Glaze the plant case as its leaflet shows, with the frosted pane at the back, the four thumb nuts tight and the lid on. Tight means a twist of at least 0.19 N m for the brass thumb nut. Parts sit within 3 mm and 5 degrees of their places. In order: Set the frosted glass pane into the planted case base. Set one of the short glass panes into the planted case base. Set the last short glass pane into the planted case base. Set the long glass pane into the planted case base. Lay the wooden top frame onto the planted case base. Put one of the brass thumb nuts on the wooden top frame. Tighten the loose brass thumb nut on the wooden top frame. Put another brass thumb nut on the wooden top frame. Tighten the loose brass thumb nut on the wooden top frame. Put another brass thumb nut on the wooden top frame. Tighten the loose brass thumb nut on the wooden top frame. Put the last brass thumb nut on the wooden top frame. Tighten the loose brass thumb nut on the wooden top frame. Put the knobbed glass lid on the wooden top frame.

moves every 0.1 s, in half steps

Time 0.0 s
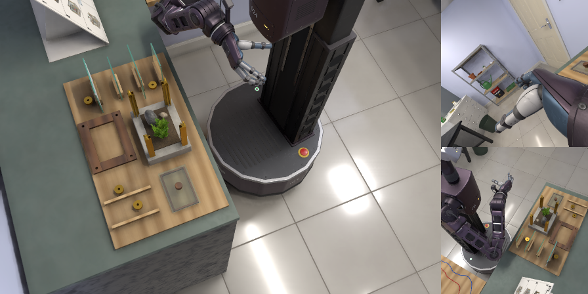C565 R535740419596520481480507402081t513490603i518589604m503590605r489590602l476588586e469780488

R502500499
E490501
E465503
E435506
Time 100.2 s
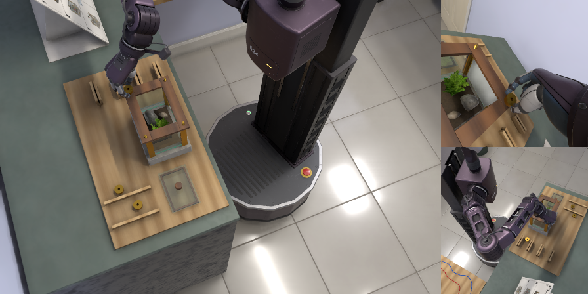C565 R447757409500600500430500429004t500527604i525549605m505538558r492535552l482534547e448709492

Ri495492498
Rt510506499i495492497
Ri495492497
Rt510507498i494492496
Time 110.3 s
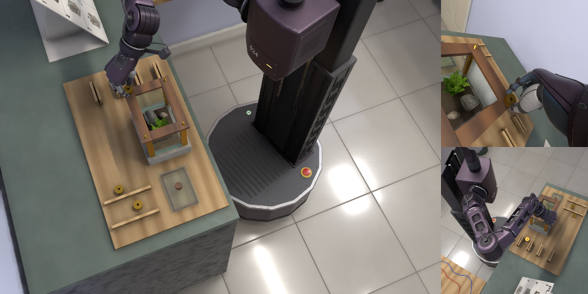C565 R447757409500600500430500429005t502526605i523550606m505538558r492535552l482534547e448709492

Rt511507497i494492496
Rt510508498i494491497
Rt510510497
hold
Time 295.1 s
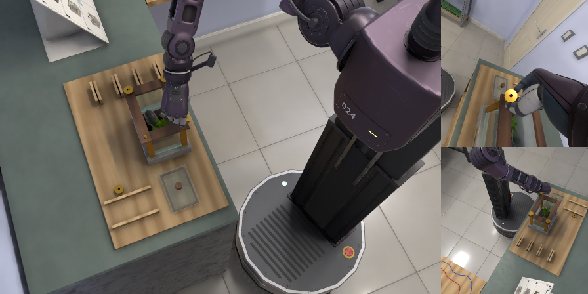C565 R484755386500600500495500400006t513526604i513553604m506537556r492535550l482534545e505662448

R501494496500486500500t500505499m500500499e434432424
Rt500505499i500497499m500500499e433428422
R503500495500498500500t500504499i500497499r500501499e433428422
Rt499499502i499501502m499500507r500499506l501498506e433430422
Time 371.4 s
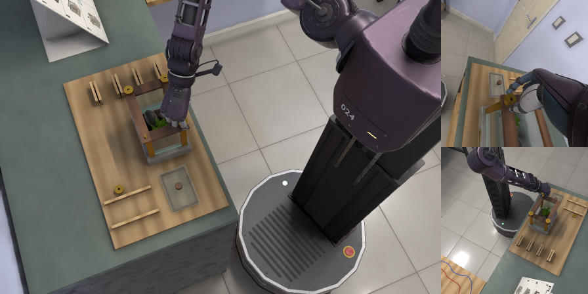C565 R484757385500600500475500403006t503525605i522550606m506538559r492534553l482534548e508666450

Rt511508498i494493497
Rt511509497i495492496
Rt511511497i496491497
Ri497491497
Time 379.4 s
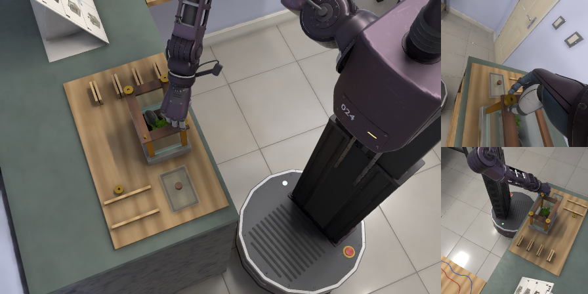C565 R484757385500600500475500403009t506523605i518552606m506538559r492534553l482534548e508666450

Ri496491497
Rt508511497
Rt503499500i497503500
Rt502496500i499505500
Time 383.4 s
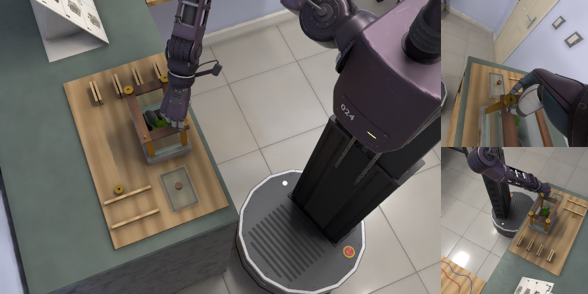C565 R484757385500600500475500403011t508522605i516553606m506538559r492534553l482534548e508666450

Rt506500500i497501500
Rt504498500i499503500
Rt502496500i499505500
Rt500497500i501504500
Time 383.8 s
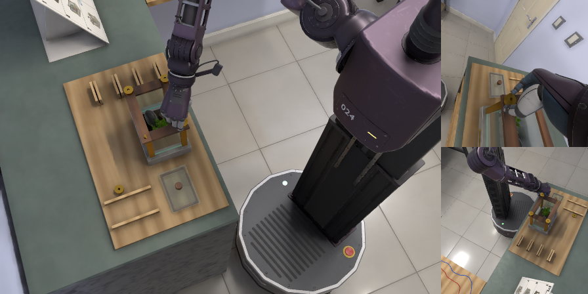C565 R484757385500600500475500403016t513519605i513557606m506538559r492534553l482534548e508666450

Rt494500500i506501500
Rt488503500i511497500
Rt487506500i513494500
Rt491507500i508493500
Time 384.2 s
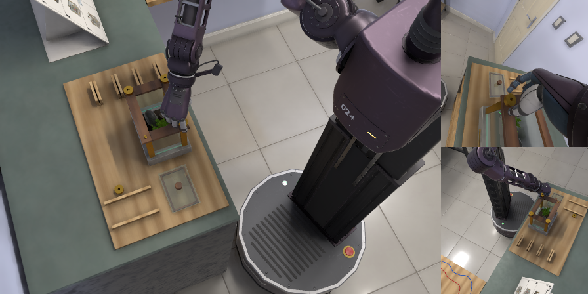C565 R484757385500600500474500403012t500521605i526554606m506538559r492534553l482534548e508666450

Rt499509500i501492499
Rt506511499i495490498
Rt509511499i494489497
Rt510507499i495492497
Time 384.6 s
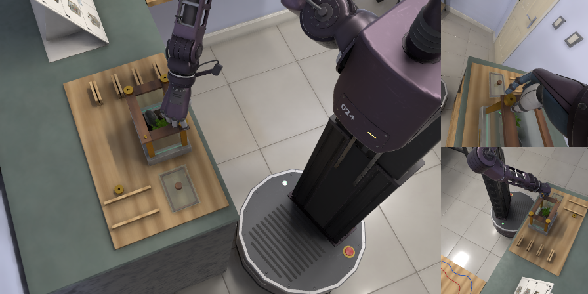C565 R484757386500600500474500403003t500528605i525549606m506538559r492534553l482534548e508666450

Ri495493497
Rt510506499
Rt510507498i495493497
Rt510508498i494493497
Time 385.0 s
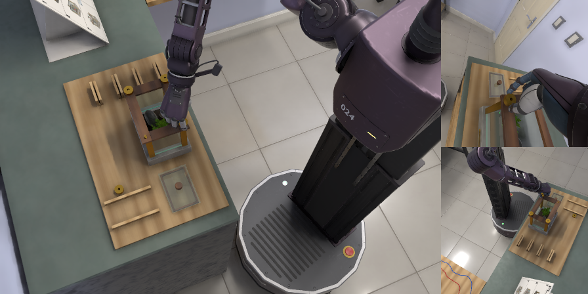C565 R484757385500600500475500403007t504525605i522551606m506538559r492534553l482534548e508666450

Rt510508498i494493497
Rt510509498i495492497
Rt509510497i496491497
Rt508511497
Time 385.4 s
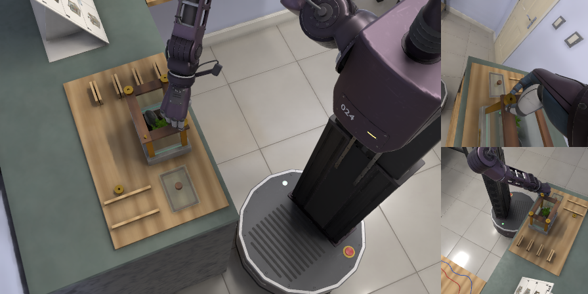C565 R484757385500600500475500403011t511522605i514553606m506538559r492534553l482534548e508666450

Rt503499500i497502500
R503498497t502496500i499505500
Rt500496500i500505500
Rt496498500i504503500
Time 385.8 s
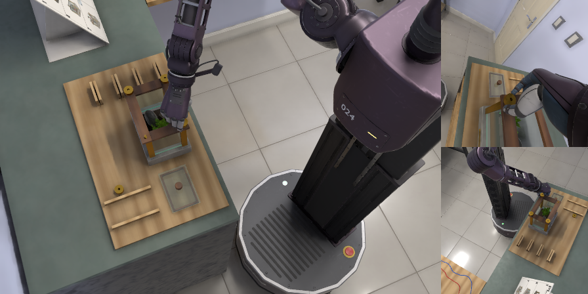C565 R484757386500600500475500403017t512519605i513558606m506538559r492534553l482534548e508666450

Rt490501500i510499500
Rt487505500i513495500
Rt489507500i511494500
Rt496508499i504493499
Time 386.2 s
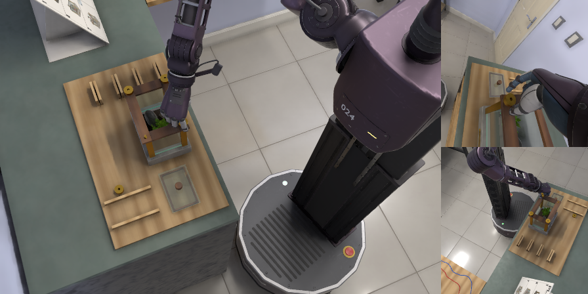C565 R484757386500600500474500403010t498523605i527553606m506538559r492534553l482534548e508666450

Rt504510499i497491498
Rt509511499i494489497
Rt509506500i495492498
hold
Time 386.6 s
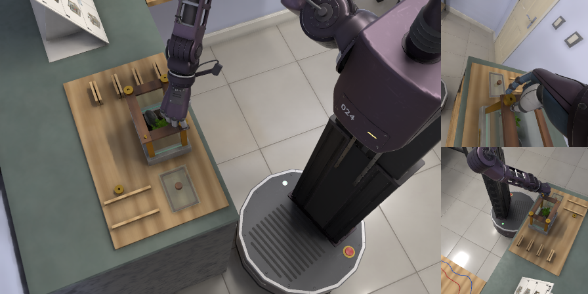C565 R484757386500600500474500403003t501528605i524549605m506538559r492534553l482534548e508666450

Rt509505499i495493497
Rt509506498i494494497
Rt510507498i494494497
Rt510508498i494493497
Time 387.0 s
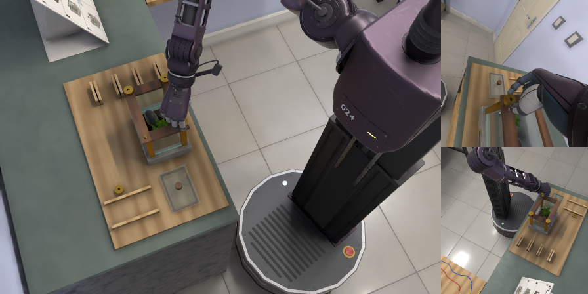C565 R484757385500600500475500403008t505524605i520551605m506538559r492534553l482534548e508666450

Rt510509498i495492497
Rt510510497i496492497
Ri497491497
Rt504500500i497501500
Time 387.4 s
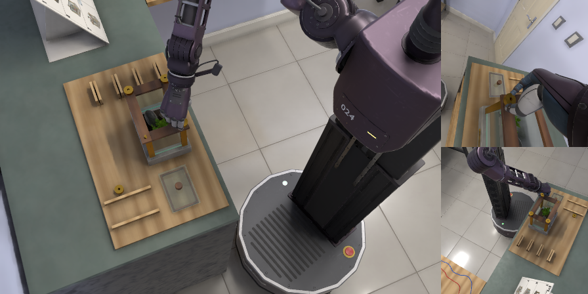C565 R484757386500600500475500403011t511522605i513553605m506538559r492534553l482534548e508666450

Rt503497500i499504500
Rt502496500i500505500
Rt499497500i503504500
Rt492499500i507501500
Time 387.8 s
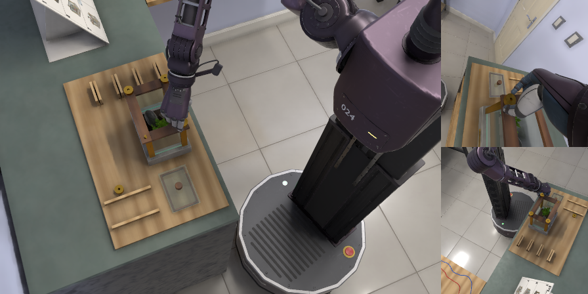C565 R484757386500600500474500403017t512518605i514558605m506538559r492534553l482534548e508666450

Rt487503500i512497500
Rt487507500i512494500
Rt493508500i507493500
Rt501509499i500491499
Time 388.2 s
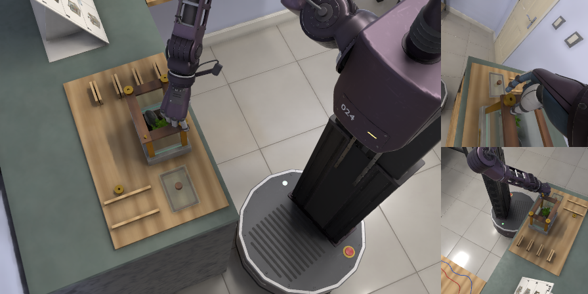C565 R484757386500600500474500403010t499523605i527553606m506538559r492534553l482534548e508666450

Rt507511499i494489498
Rt508510499i493489497
Rt509506500i495493498
hold
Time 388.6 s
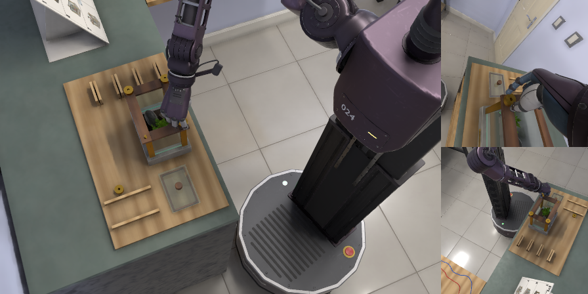C565 R484757386500600500474500403003t501527605i524549606m506538559r492534553l482534548e508666450

Rt509506499i495494497
Rt510506498i495494497
Rt511507498i494493497
Rt511508498i495493497
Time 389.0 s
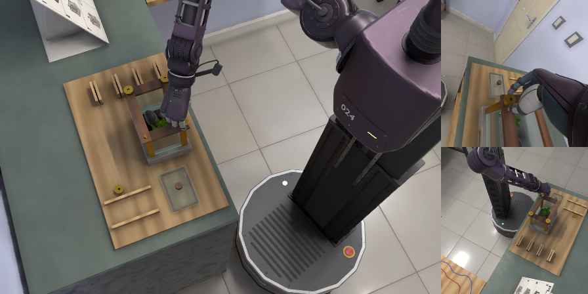C565 R484757385500600500475500403008t506524605i519552606m506538559r492534553l482534548e508666450

Rt510509497i495492497
Rt509510497i496491497
Rt508511497
Rt504508498i499494498
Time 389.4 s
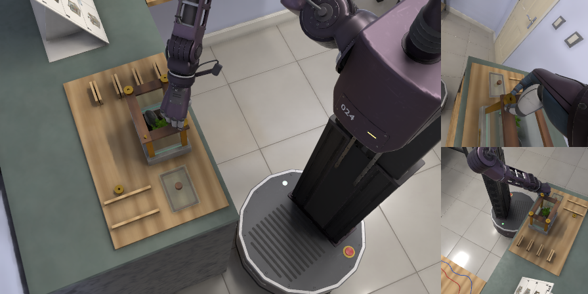C565 R484757386500600500475500403011t511522605i513553606m506538559r492534553l482534548e508666450

Rt502501499i500501499
Rt501496500i499505500
hold
hold
Ri500502500
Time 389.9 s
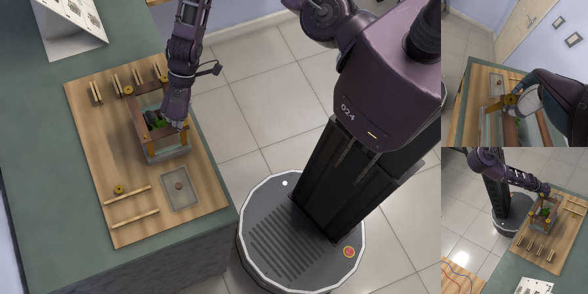C565 R484757386500600500474500403017t513518605i512558605m506538559r492534553l482534548e508666450

hold
Ri500499500
Ri500501500m500500501r500500501l500500501
Rt500501500m499500502r499500502l500499502
hold
Rt500507500i500494500m500499503
Ri500494500m500499502
Rt499507500i500494500
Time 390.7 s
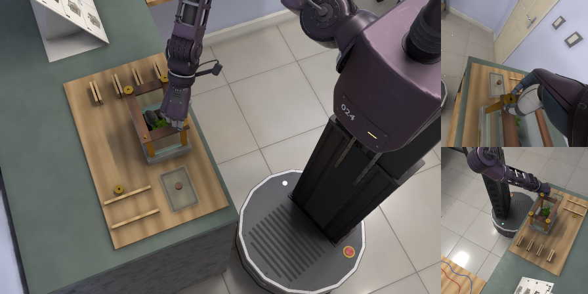C565 R484757386500600500474500403012t513522605i513555606m505537562r491534555l482533550e508666450

Rt500501499i501494500
Rt500507498i501494498
Rt501511497i502490497m500500498r500500498l501501498
Rt501513497m500500497
Rr500500497
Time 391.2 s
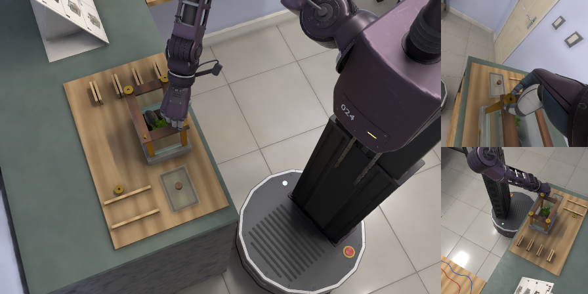C565 R484757386500600500474500403010t513522605i513553606m505537560r491534554l482533548e508666450

Ri501491497m500500497l500500498
Rr500500498
hold
Rt501511497m500500497r500500498l500500498
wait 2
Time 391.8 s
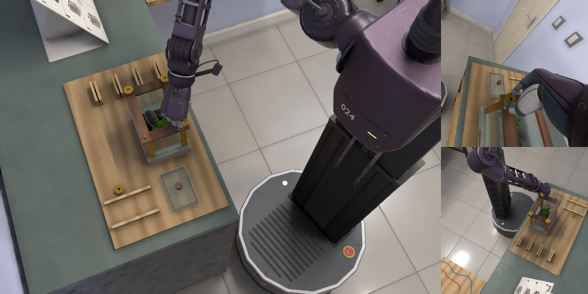C565 R484757386500600500474500403010t513523605i513554605m505537556r491534551l482534546e508666450

Rm500500498r500501498l500501498
hold
hold
Rm500501499r500501498l500501499
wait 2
Rt501505499i501495499m500499501r500499501l500499501
Rt500496500i500504500m500499502r500499503l500499502
Rt499495500i501505500m500499503
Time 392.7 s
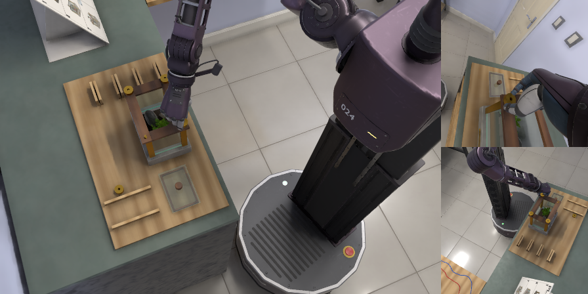C565 R484757386500600500474500403012t513521605i513554605m505537554r492534548l481534544e508666450

Rt494497500i505503500r500500503l501500502
Rt489501500i510499500m500500502
Rt487506500i513495500m500500502
Rt490508500i509493500r500500501l500500501
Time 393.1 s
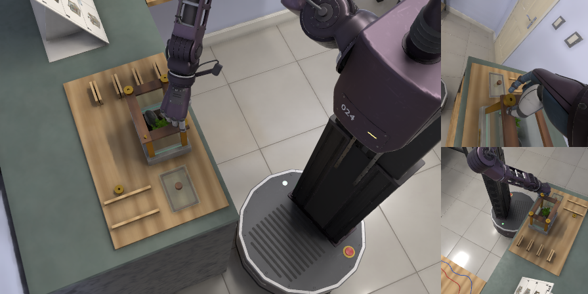C565 R484757385500600500474500403014t503520605i523556606m505537557r492534551l482534546e508666450

Rt498509500i503492499
Rt505510499i496490498m500500501r500500501
Rt509511499i494489497
Rt509506500i494492498r500500501l500500501
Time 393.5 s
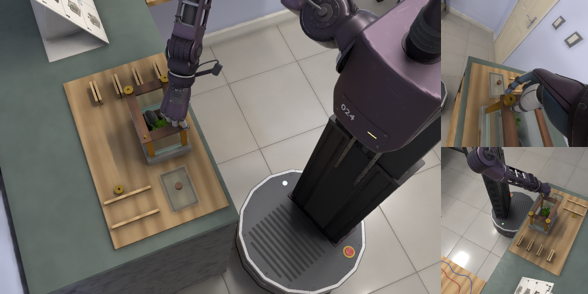C565 R484757386500600500474500403002t501528605i525548605m505537558r492534552l482534546e508666450

Ri495493498
Rt509506499i494493497
Rt510506499i494493497m500500501
Rt511507498i494493497
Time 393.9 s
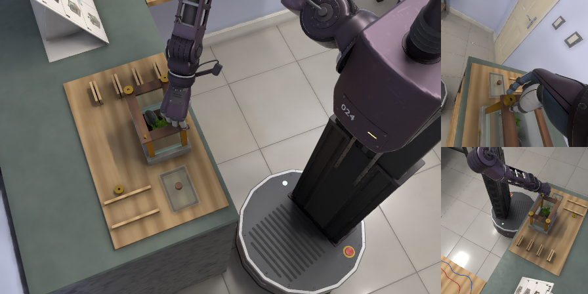C565 R484757385500600500474500403005t503525605i522550606m505537559r492534553l481534547e508666450

Rt511508498i494493497
Rt511510497
Rt510511497i496491497
Rt509512497
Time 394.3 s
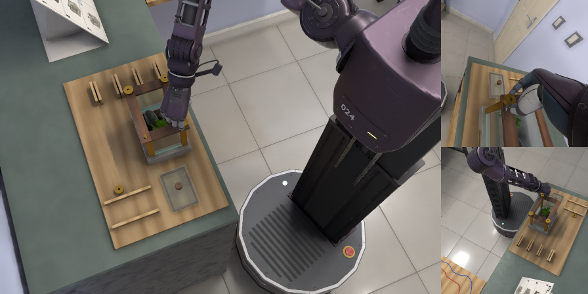C565 R484757386500600500475500403010t510522605i515553606m505537559r492534553l481534547e508666450

Rt505500500i498501500
Rt503497500i499504500r500500501
Rt502496499i499505499
Rt497497499i502503499
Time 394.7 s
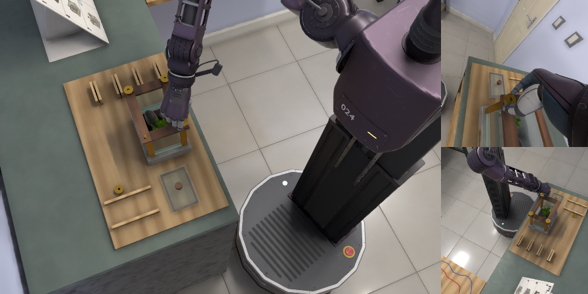C565 R484757386500600500475500403014t514520605i513556606m505537559r492534553l481534547e508666450

Rt490500500i508500500
Rt486504500i513496500
Rt487507500i513494500
Rt494508500i506493500
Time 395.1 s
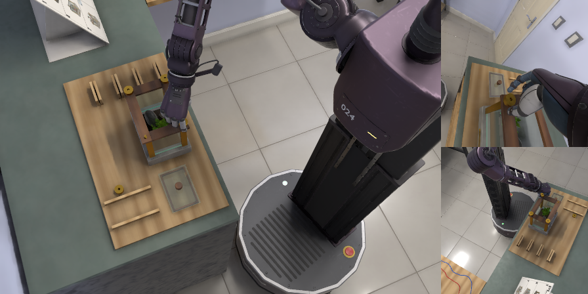C565 R484757386500600500474500403012t501521605i525554605m505537559r492534554l481534547e508666450

Rt502510500i499491499
Rt508511499i494489497
Rt510508500i494491498
hold
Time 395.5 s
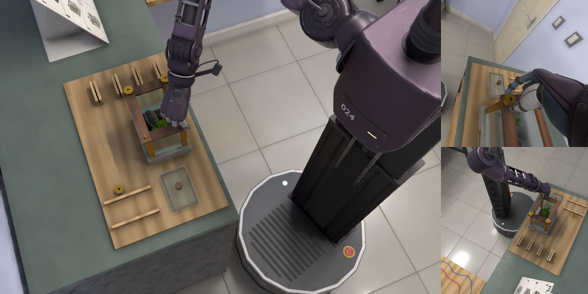C565 R484757386500600500474500403003t502527605i525549605m505537559r492534554l481534547e508666450

Rt509506499i495493497
Rt509507498i494493496
Rt510507498
Rt511508498i494493497
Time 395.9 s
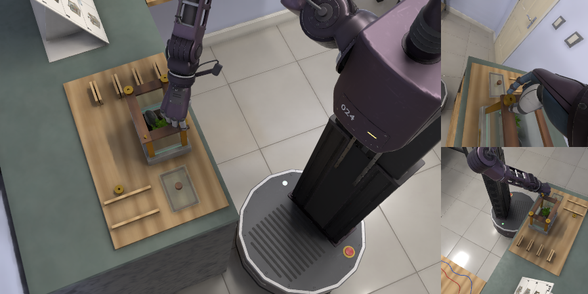C565 R484757386500600500475500403006t504525605i521551605m505537559r492534554l481534547e508666450

Rt511509497i494492497
Rt511510497
Ri496491497
Rt505501500i497501500
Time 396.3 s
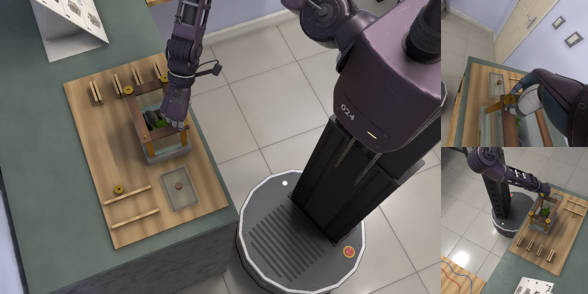C565 R484757386500600500475500403011t511522605i514553605m505537559r492534554l481534547e508666450

Rt504499500i498503500
Rt503497500i499505500
Rt500497500i501503500
Rt493499500i506502500
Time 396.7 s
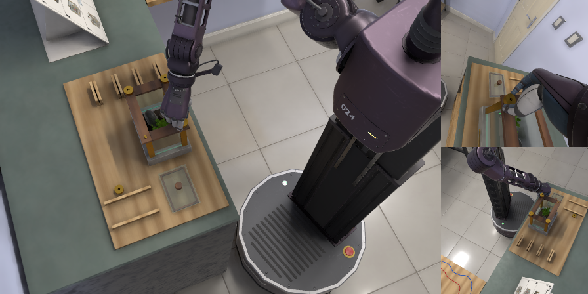C565 R484757386500600500474500403016t515519605i513558606m505537559r492534554l481534547e508666450

Rt487502500i512497500
Rt485506500i513494500
Rt490508499i508493499
Rt498509499i501492499
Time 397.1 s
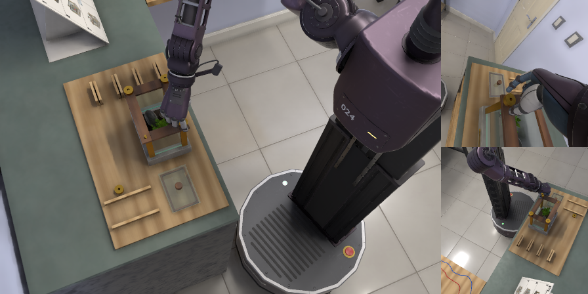C565 R484757386500600500474500403009t499523605i527553606m505537559r492534554l481534547e508666450

Rt506511499i496490498
Rt509510499i494489497
Rt510507500i495492498
Ri495493498
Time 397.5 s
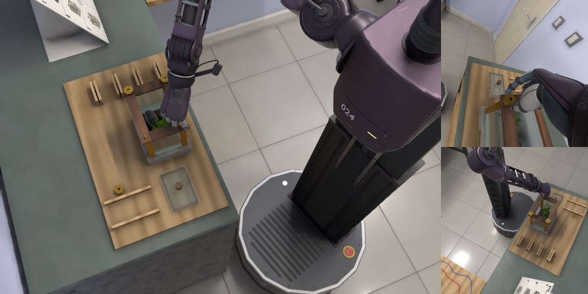C565 R484757386500600500474500403003t501527605i525549605m505537559r492534554l481534547e508666450

Rt509506499i494493497
Rt510506499i494493497
Rt511507498i494493497
Rt512508498i494492497
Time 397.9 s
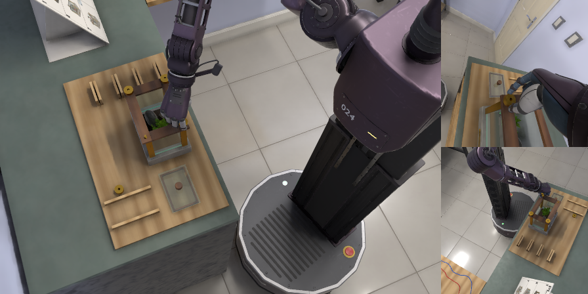C565 R484757385500600500475500403006t503525605i521551606m505537559r492534554l481534547e508666450

Rt512510497i495492496
Ri496491497
Rt509512497
Rt505500500i498501500
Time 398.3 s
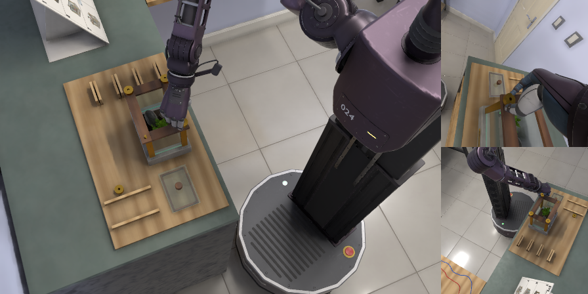C565 R484757386500600500474500403010t511522605i513554606m505537559r492534554l481534547e508666450

Rt504496500i499504500
Rt502496500i499504500
Rt497498500i504503500
Rt489501500i510499500
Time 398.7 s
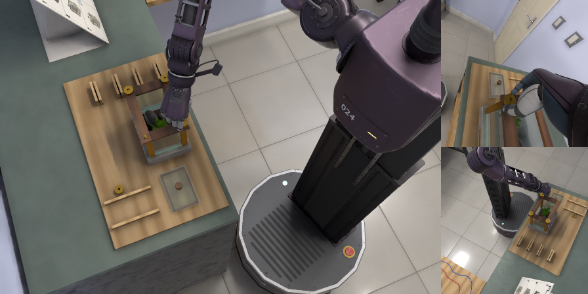C565 R484757385500600500475500403016t514518605i513558606m505537559r492534554l481534547e508666450

Rt485505500i513495500
Rt487507499i511494499
Rt495509499i504493499
Rt504510499i498491498
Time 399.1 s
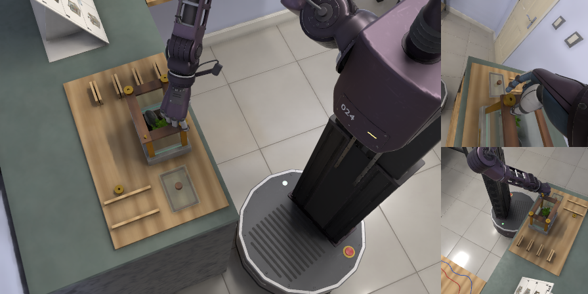C565 R484757386500600500474500403007t498524605i527552605m505537559r492534554l481534547e508666450

Rt509511499i494489497
Rt510507500
Ri495492498
Rt510506500i494493498
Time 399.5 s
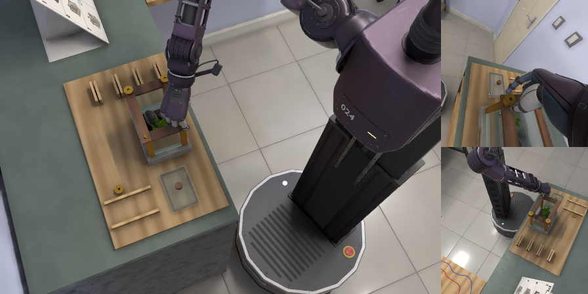C565 R484757386500600500474500403003t501527605i525549605m505537559r492534554l481534547e508666450

Rt510506499
Rt511507498i493492496
Rt511508497i494492496
Rt511509497i494492496
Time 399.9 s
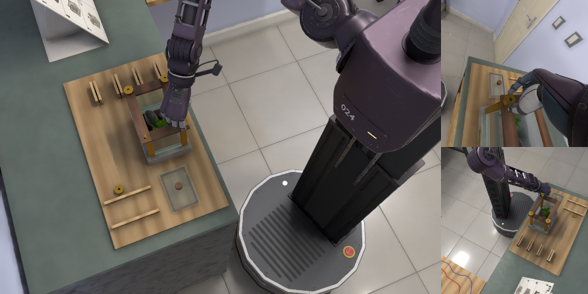C565 R484757385500600500475500403008t506523605i519552606m505537559r492534554l481534547e508666450

Rt510510497i496491497
hold
Rt504500500i498501500
Rt503497500i499503500
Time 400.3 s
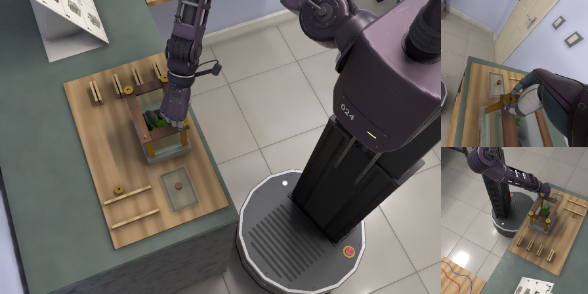C565 R484757386500600500475500403010t512522605i514554605m505537559r492534554l481534547e508666450

Rt502496500i498505500
Rt499497500i501503500
Rt492500500i507501500
Rt487504500i513497500
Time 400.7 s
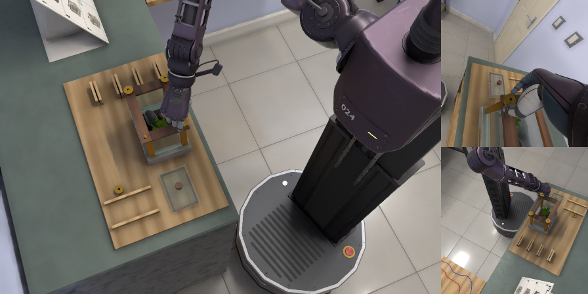C565 R484757386500600500474500403016t511518605i515558605m505537559r492534554l481534547e508666450

Rt486507500i513494500
Rt492508500i508493500
Rt500509500i500491499
Rt507511499i494489497
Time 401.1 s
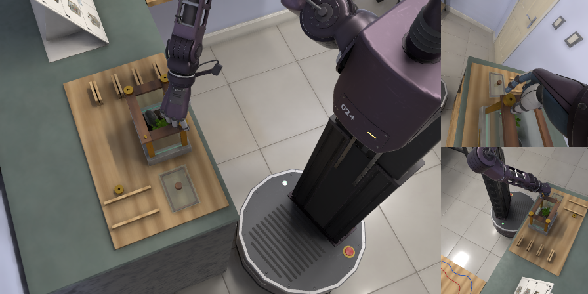C565 R484757386500600500474500403005t499526605i527550605m505537559r492534554l481534547e508666450

Rt509510499i493489497
Rt509506500i495493498
Rt509505499
Rt510506499i495493497
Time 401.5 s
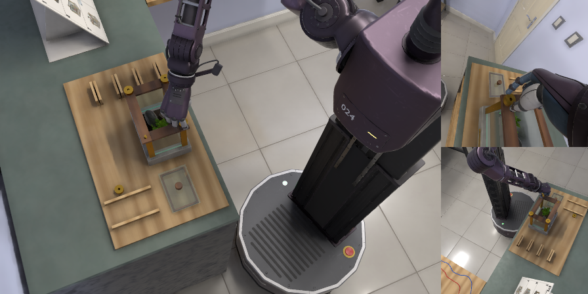C565 R484757386500600500474500403003t502527605i524549606m505537559r492534554l481534547e508666450

Rt510506498i494493497
Rt511507498i494493497
Rt511508497i494493496
Rt511510497i495492496
